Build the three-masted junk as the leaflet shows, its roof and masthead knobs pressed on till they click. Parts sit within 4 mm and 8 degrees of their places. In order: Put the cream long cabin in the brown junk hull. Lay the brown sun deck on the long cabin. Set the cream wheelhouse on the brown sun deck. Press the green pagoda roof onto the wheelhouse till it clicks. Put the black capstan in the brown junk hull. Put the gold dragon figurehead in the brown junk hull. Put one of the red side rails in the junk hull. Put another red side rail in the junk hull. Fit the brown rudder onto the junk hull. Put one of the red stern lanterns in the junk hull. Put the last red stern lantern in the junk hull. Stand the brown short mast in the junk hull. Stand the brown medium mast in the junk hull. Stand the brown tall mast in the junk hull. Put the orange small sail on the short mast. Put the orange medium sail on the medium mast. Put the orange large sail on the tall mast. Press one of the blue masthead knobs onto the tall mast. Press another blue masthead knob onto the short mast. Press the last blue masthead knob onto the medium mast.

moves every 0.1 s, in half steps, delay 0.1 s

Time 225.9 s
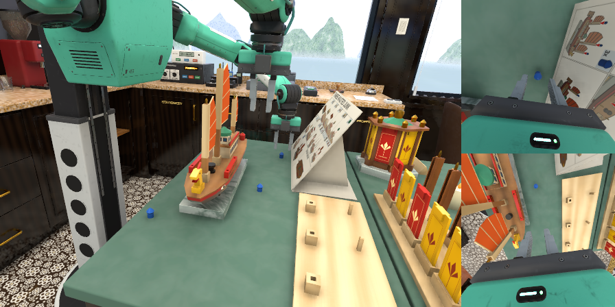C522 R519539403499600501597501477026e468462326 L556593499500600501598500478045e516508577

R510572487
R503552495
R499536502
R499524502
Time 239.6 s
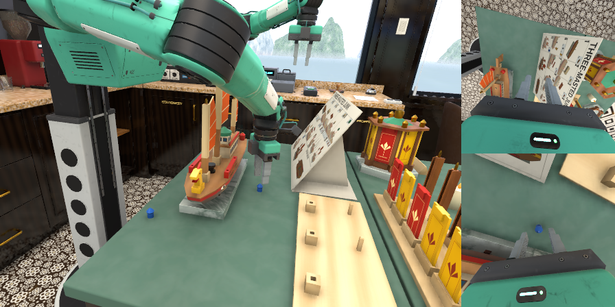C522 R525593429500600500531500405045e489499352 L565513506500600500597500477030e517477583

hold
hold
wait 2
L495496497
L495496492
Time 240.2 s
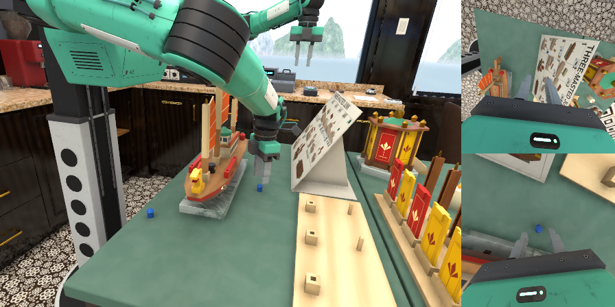C522 R525593429500600500531500405045e489499352 L567513507500600500597500477030e517477584

hold
hold
hold
R497508498
R497520498e502508508
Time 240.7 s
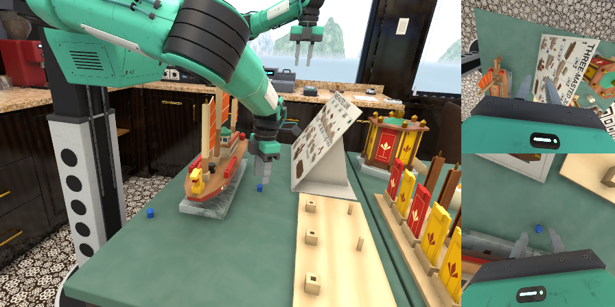C522 R525593429500600500531500405045e489499352 L566513506500600500597500477030e517477583

R498532496
R498534496
R497528498
R498516499
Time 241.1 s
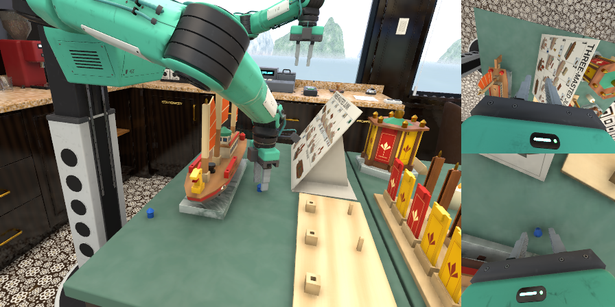C522 R525599428500600500531500405045e489502353 L566513506500600500597500477030e517476583

R498508499
hold
hold
R498498499500500500460
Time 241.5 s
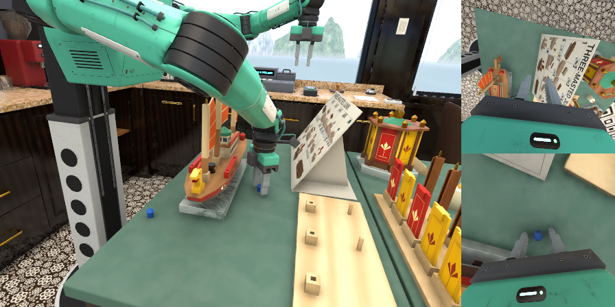C522 R525602429500600500531501405045e489504354 L566513506500600500597500477030e517476583

R498498499500500500460
R498498499500500500468
hold
hold
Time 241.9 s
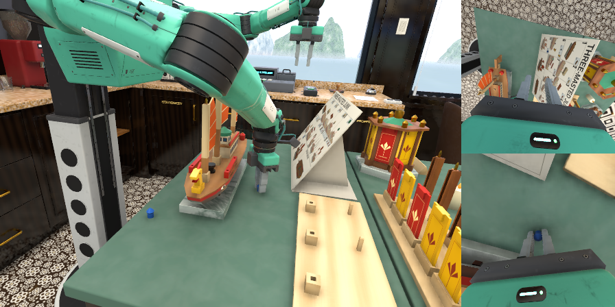C522 R525602428499600500531500405017e489504354 L566513506500600500597500477030e517476583

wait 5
R497498498
hold
hold
hold
R498488499
R498474499
R497450501
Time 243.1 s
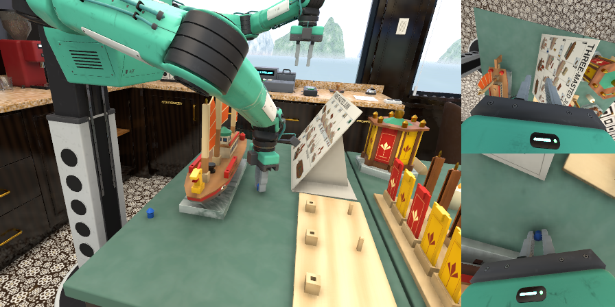C522 R525600428500600500531500405017e489504353 L566513506500600500597500477030e517476583

R496428507e505460492
R498406518e513444501
R503394533
R510392549
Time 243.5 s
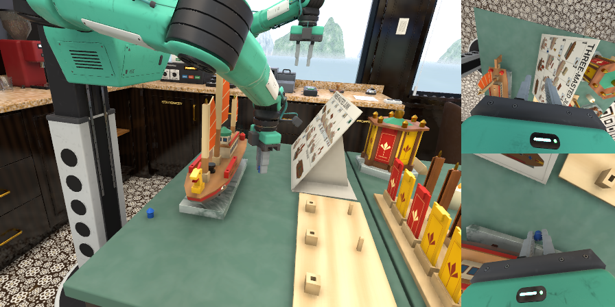C522 R526584431500600500531500405017e490495352 L566513506500600500597500477030e517476583

R517398560497500501500
R524404567e532452555
R524408574e532454565
R520410578e530458568
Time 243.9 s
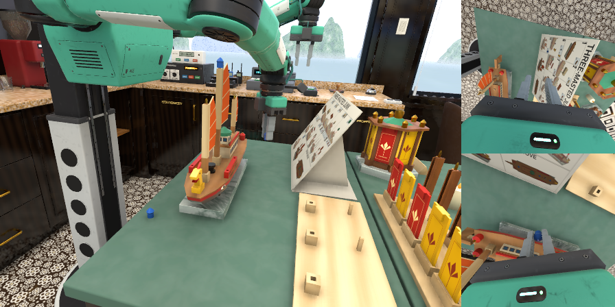C522 R530562445499600499531499405017e495484360 L566513506500600500597500477030e517476583

R507412580500502500500e526464568
R486414576e519460564
R463420571500500500500
R436430564
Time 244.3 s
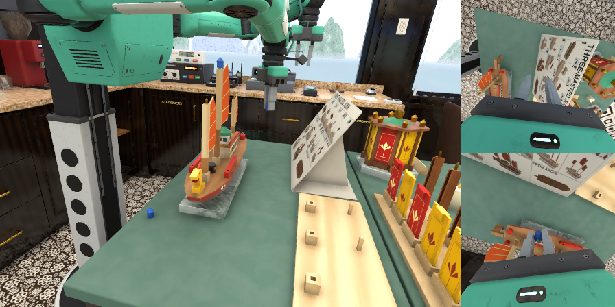C522 R531544462499600499530499404017e501474374 L566514506500600500597500477030e517476583

R422432557500500500500
R415448546
R419460539499502502500e504470535
R436476535e505482534
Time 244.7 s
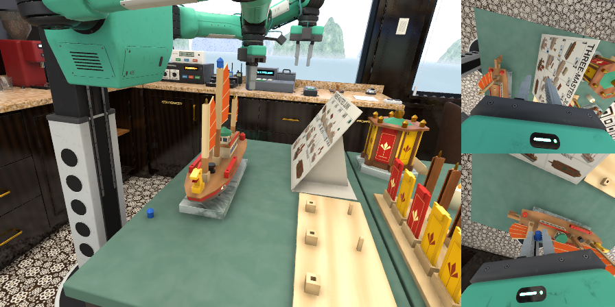C522 R515531473500600498530499405017e502467382 L566513506500600500597500477030e517477583

R453492530e505494534
R471510520e504510519
R487518509
R494520501
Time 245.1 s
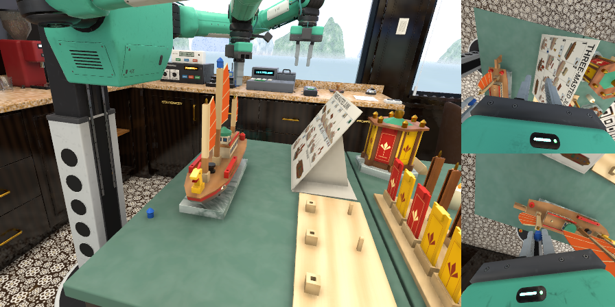C522 R506531479499600498529498404017e503465388 L566513507500600500597500477030e517476583

R497516498
R497508498
hold
R498498499
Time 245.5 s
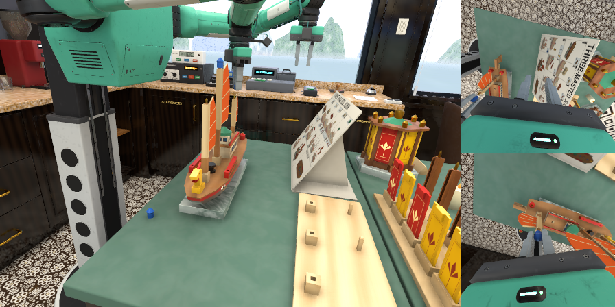C522 R506534479499600498529499404017e503467388 L566513506500600500597500477030e517476583

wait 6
R495504497
R493508496
R492512495498500499500
R493514496
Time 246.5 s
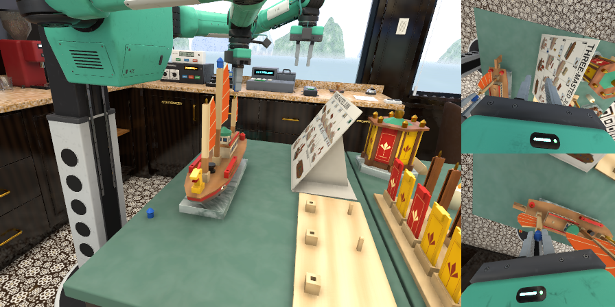C522 R506535479499600498529499404017e503467388 L566513506500600500597500477030e517476583

R495516497
R497514498
R497512498
R497510498
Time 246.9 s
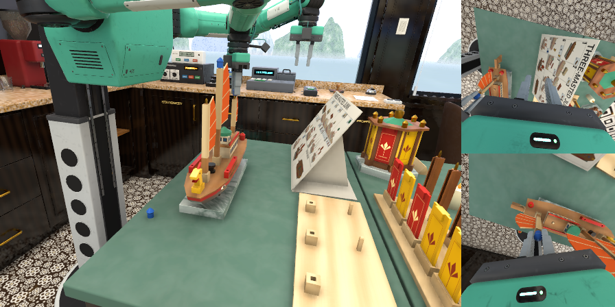C522 R505538479499600497529498404017e504469388 L566513506500600500597500477030e517476583

R497506498
hold
hold
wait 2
R497502498
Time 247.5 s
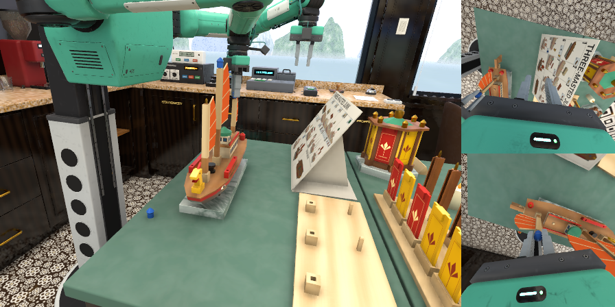C522 R505540479499600497529498404017e504470388 L566513506500600500597500477030e517476583

R497506498
R498510499
R498516499
R498520496
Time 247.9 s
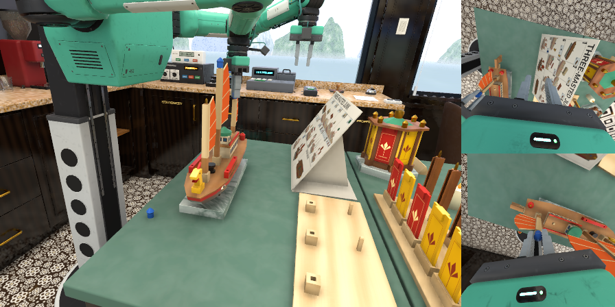C522 R505541479499600497529498404017e504470388 L566513506500600500597500477030e517476583

R498520496
hold
hold
hold
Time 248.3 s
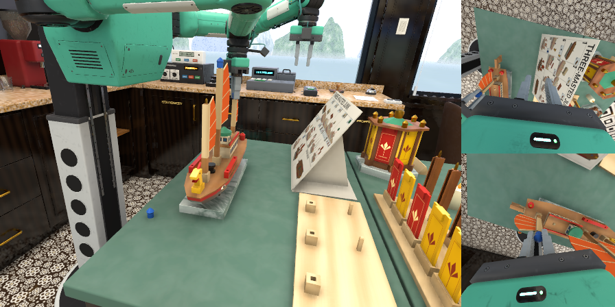C522 R505542479499600498529498404017e504471388 L566513506500600500597500477030e517476583

hold
R498504496
R498494496
R498488499
R498482499
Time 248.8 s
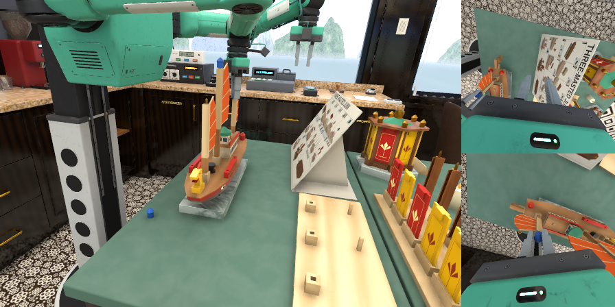C522 R505541479499600498529498404017e504471388 L567513507500600500597500477030e517476583

R497486498
hold
hold
hold
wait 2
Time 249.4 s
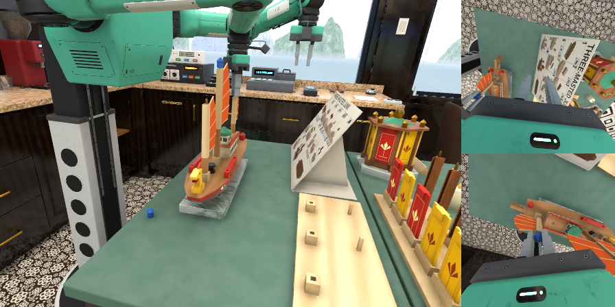C522 R505539479499600498529498404017e504470388 L566513506500600500597500477030e517476583

hold
R496500495
R495504492
R495510492
R496514495
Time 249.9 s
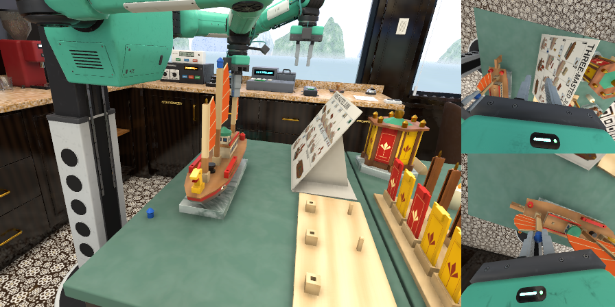C522 R505540478499600498529498404017e504470387 L566513507500600500597500477030e517476583

R497510498
R498504499499500502513e500494507
Re501498503
hold
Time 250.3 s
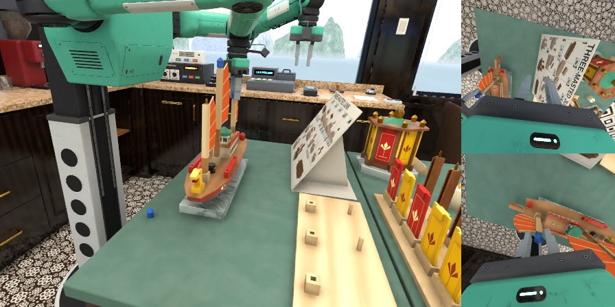C522 R505542478498600498529498404030e504471387 L566513506500600500597500477030e517476583

hold
hold
hold
R497488498
R497478498
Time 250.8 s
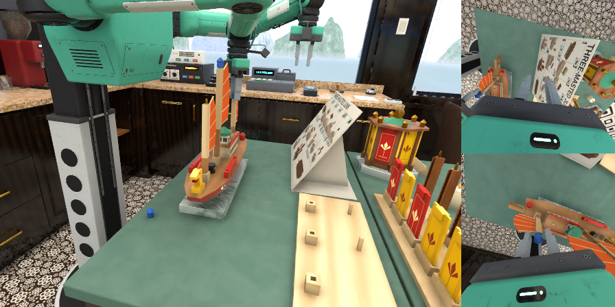C522 R505542478498600497529498404030e504471388 L566513506500600500597500477030e517476583

R497460498
R496446500
R497442501
R497448498
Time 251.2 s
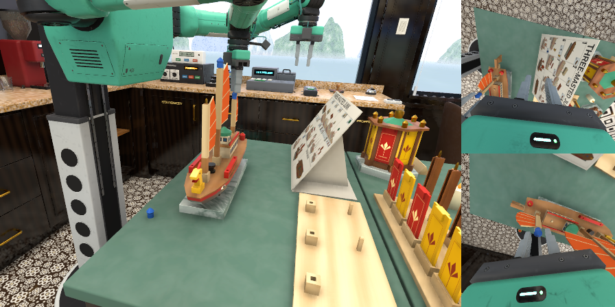C522 R505534478498600498529498404030e503467387 L566513506500600500597500477030e517476583

R497462498
R497478498
R498490499
hold
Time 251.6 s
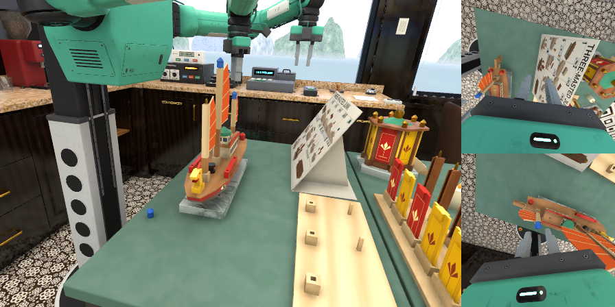C522 R505526478498600498529498404030e503463387 L566513506500600500597500477030e517476583

hold
hold
B497497500
B489488500
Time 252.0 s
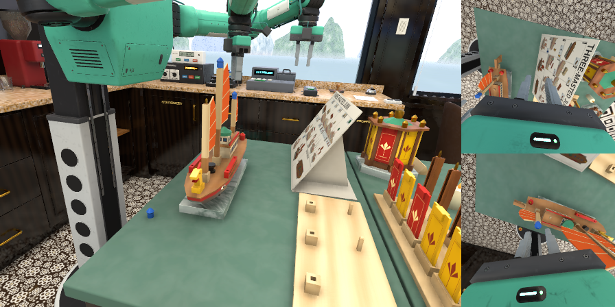C522 R505526478498600497529498404030e503463387 L566513506500600500597500477030e517476583

B477477500
B468469500
B465465500
B466466500
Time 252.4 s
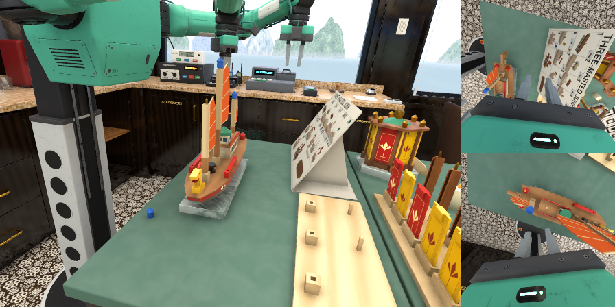C522 R492526470498600497529498404030e492463380 L553513499500600500597500477030e507476577

B473473500
B484484500
hold
R507502504498500499500
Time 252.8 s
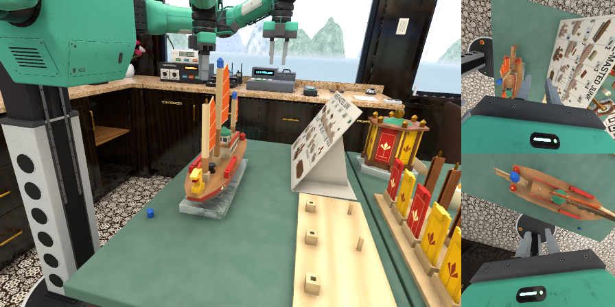C522 R479526463498600498529498404030e478463373 L541512491500600501597500477030e493476569

hold
hold
R489494495
hold
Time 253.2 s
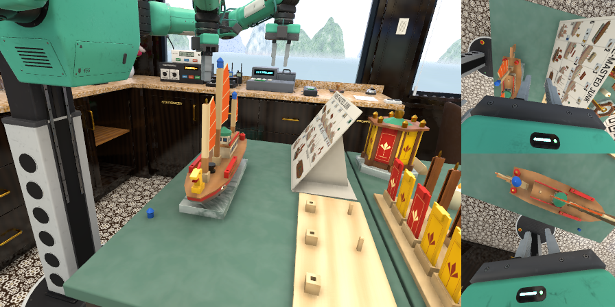C522 R481526464499600497529497404030e478463373 L542513493500600500597500477030e493476569

hold
hold
hold
hold
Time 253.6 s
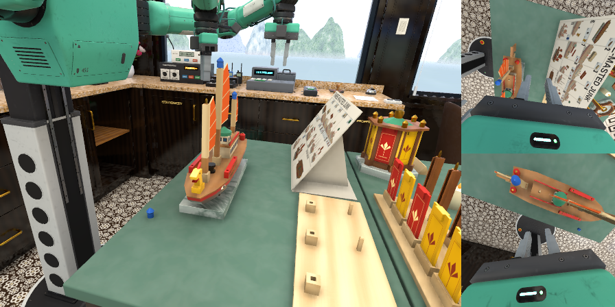C522 R481526464499600497529497404030e478463373 L542513492500600500597500477030e493476569

hold
hold
hold
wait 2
R495502490
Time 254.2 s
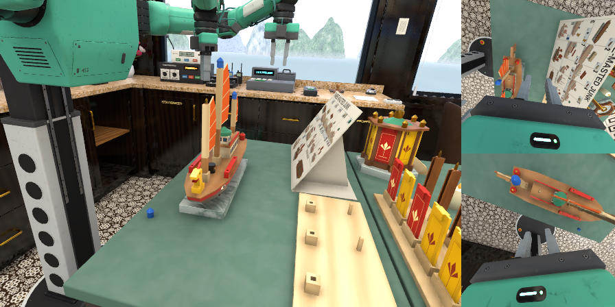C522 R480526464499600497529497404030e478463373 L542513492500600500597500477030e493476569

R489506476500500500515
R482514458
R476520440
R469530422
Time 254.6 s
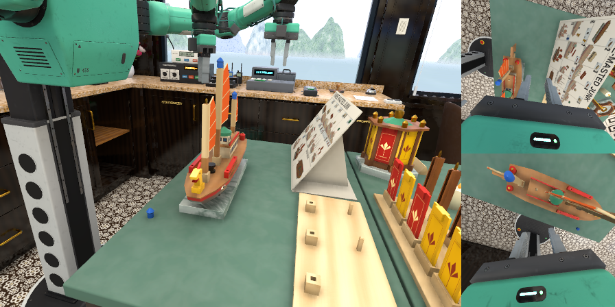C522 R479528459499600497529497404045e477464368 L542513492500600500597500477030e493476569

R463538408503500499500
R462544403e468522407
R461548400
R462552403500498500500
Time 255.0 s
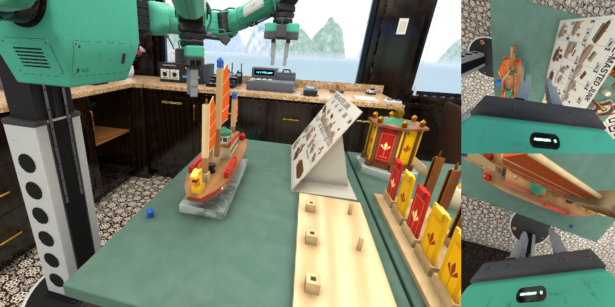C522 R472536441499600498529499404045e472468350 L542513492500600500597500477030e493476569

R462556406
R463560408
R465564409500500500500
R465568412
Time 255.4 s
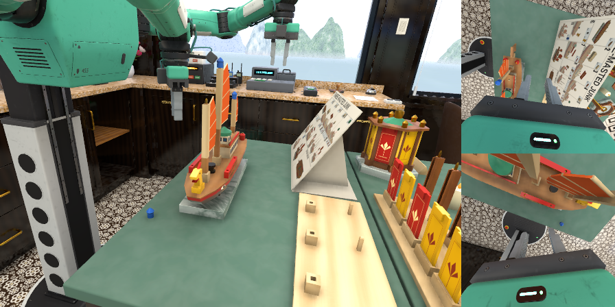C522 R464548421499600499530499405045e462475330 L542513492500600500597500477030e493476569

R466572418e435534426
R469580424503500499500e435532438
R472586431e434540443
R477590443e445550459
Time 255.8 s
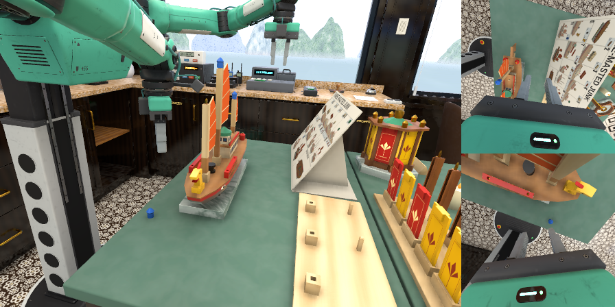C522 R457564403499600500530500405045e448483314 L542513492500600500597500477030e493475569

R483588456e461546476
R487582471e478542491
R492568483500498500500
R495550492
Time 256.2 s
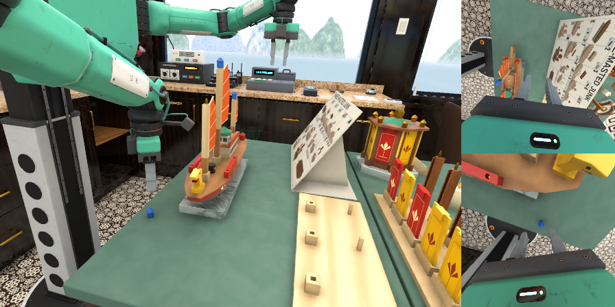C522 R453583393499600501530501405045e439493308 L542513492500600500597500477030e493476569

R497534498
R498522499
R498516499
hold
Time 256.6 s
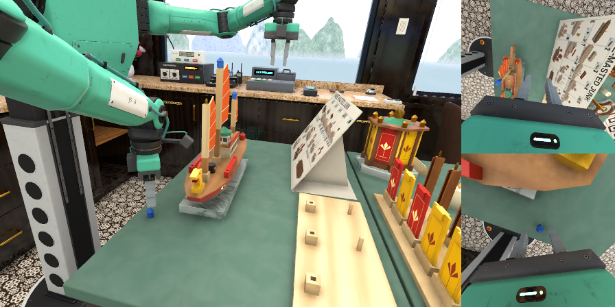C522 R452592392499600501531501405045e438498309 L542513492500600500597500477030e493476569

hold
hold
hold
hold
R498510496
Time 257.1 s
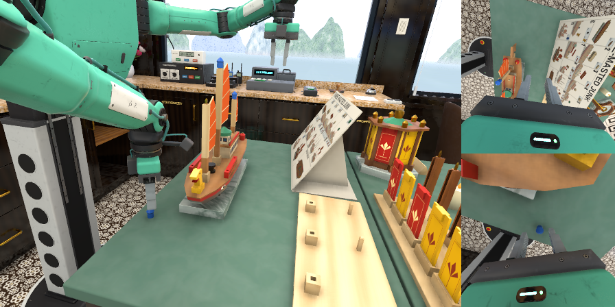C522 R453593392499600501531501405045e438499309 L542513492500600500597500477030e493476569

R497520493
R496530495
R497534498
R498528499
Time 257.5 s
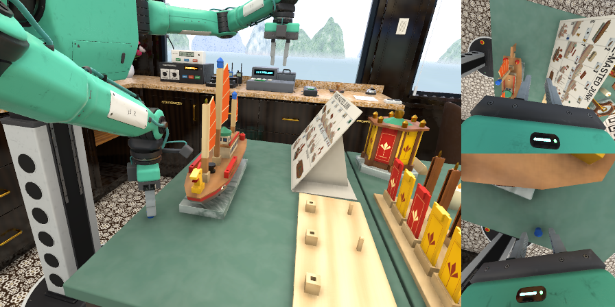C522 R452598391499600501531501405045e437501309 L542513492500600500597500477030e493476569

R498518499e506506506
R498508499
hold
hold
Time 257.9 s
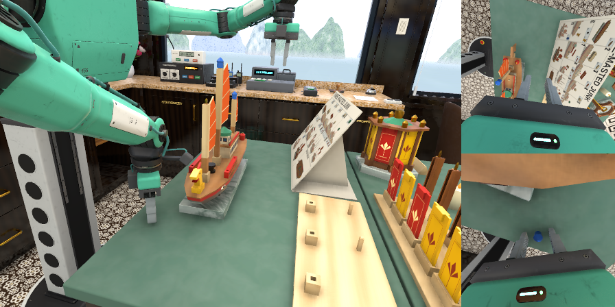C522 R452602391499600501531501405045e438503310 L542513492500600500597500477030e493476569

R497498501501502498460
R497498501501502498460
R497500501498500499463
R498500499
hold
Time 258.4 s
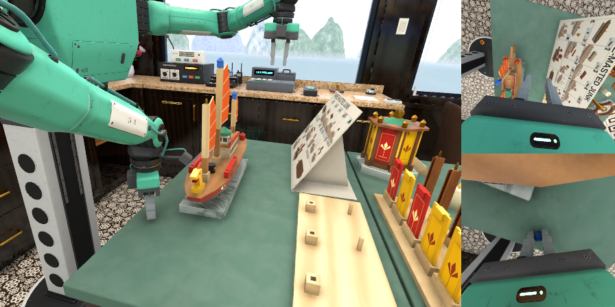C522 R452602391500600501530500405017e437503310 L542513492500600500597500477030e493476569

hold
hold
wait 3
R498488499
R498472499
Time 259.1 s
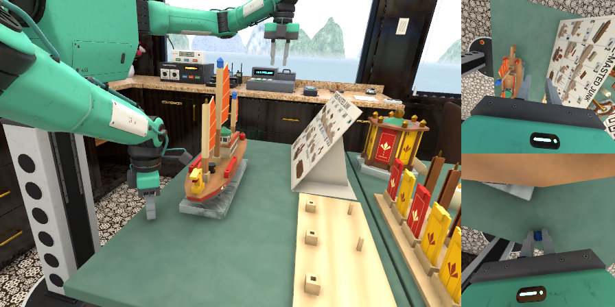C522 R452602391500600500531500405017e437503310 L542513492500600500597500477030e493476569

R497448501
R497426501
R497402501e498442485
R499386502e501426487
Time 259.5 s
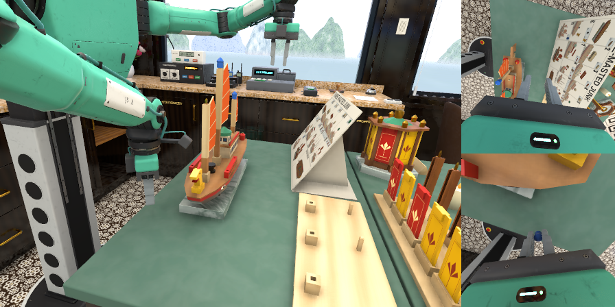C522 R452589391500600500530500405017e436498308 L542513492500600500597500477030e493476569

R510380504e504420490
R519380507
R531382510499500502500
R541384514
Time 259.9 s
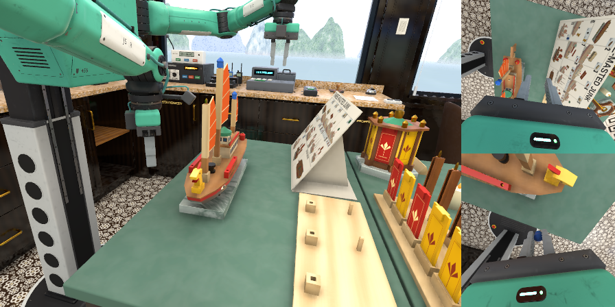C522 R456563392500600500530500405017e437482305 L542513492500600500597500477030e493476569

R550390517497502501500
R558394520e526432526
R566396522
R571402523499500502500
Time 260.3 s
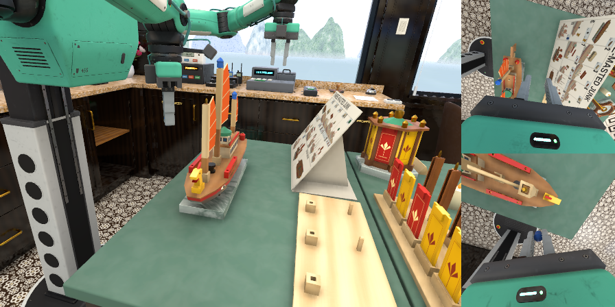C522 R468540396500600499530499404017e440467309 L542513492500600500597500477030e493476569

R569414522
R567428521
R557448519498502499500
R545466514
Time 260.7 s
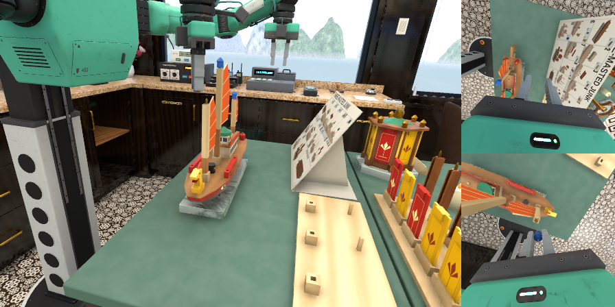C522 R483523400499600498529498404017e446458315 L542513492500600500597500477030e493476569

R528490508e514490516
R512512503
R502518501
R498516499
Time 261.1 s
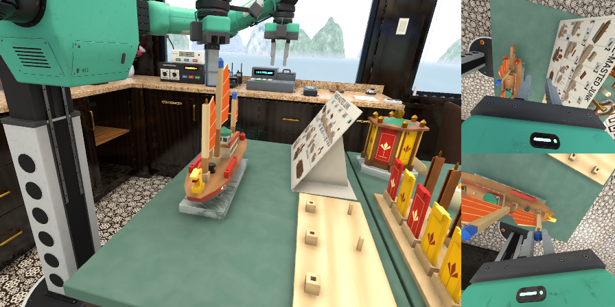C522 R489522402499600497529497404017e450455320 L542513492500600500597500477030e493476569

R498510499
hold
hold
hold
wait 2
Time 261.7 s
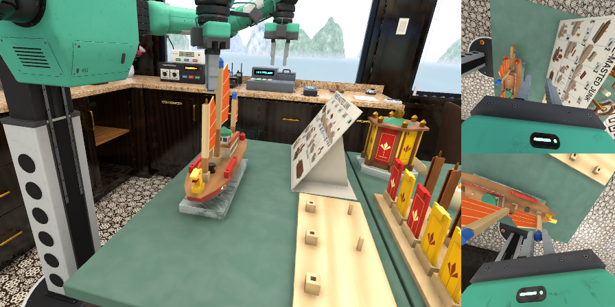C522 R489524402499600497529498404017e450457320 L542513492500600500597500477030e493476569

hold
R492504497
R489508495
R487512494
R489514495502500501500
R492516497
